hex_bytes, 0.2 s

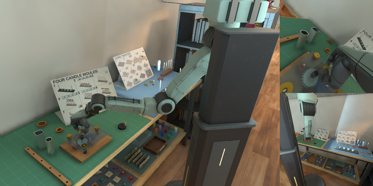R -312 753 918, -3 100 1, -87 -3 50, 3, tips 22 39 128, 24 69 130, 8 54 76, -14 51 67. Base. Camera 821, 1 47 88, 100 -3 0

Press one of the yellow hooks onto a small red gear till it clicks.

80A7F4828800800800FFF800800800800800800800800800800800800800800800
